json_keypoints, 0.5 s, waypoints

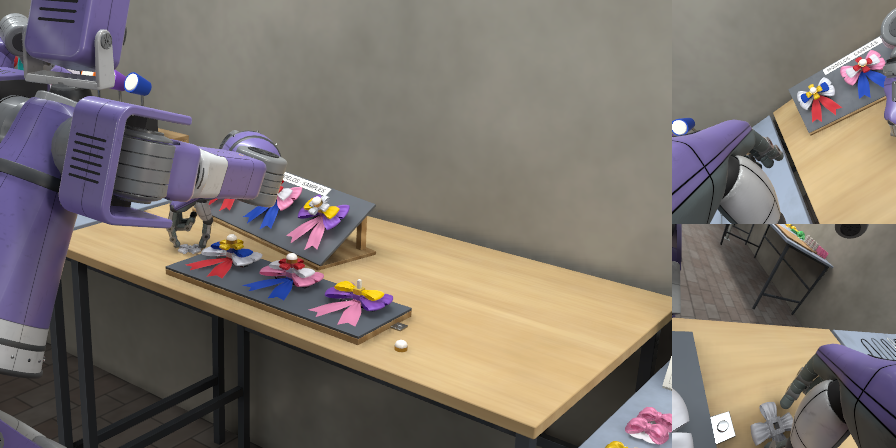R 483 139 21, 0 0 -100, -64 76 0, 23, tips 15 20 125, 15 73 126, 6 44 74, -10 40 66. L 388 381 249, 0 0 -100, -100 0 0, 96, tips 15 12 123, 21 -106 124, 4 -106 125, -13 -107 122. Base. Camera -797 -1233 690, 75 58 -32, 62 -79 3
{"right": {"points": [483.7, 138.4, 140.9, 497.4, 122.2, 20.8, 469.5, 155.3, 21.0], "thumb": [14.6, 20.2, 124.5], "index": [15.2, 73.1, 125.7], "middle": [6.2, 43.8, 73.8], "ring": [-10.0, 40.3, 65.9]}, "left": {"points": [387.6, 380.8, 369.3, 329.6, 380.8, 249.3, 445.6, 380.7, 249.3], "thumb": [15.0, 12.0, 123.1], "index": [21.1, -105.7, 124.2], "middle": [4.0, -106.2, 125.3], "ring": [-12.6, -106.9, 121.5]}, "base": [0.0, 0.0, 0.000]}

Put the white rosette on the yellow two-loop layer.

{"right": {"points": [483.8, 138.2, 133.9, 495.7, 124.1, 13.8, 471.4, 152.9, 14.0], "thumb": [15.7, 25.7, 124.5], "index": [15.3, 68.6, 125.6], "middle": [6.1, 43.7, 73.7], "ring": [-10.0, 40.2, 66.0]}, "left": {"points": [387.6, 380.8, 369.3, 329.5, 380.8, 249.3, 445.5, 380.8, 249.2]}, "base": [0.2, -0.2, 0.000]}
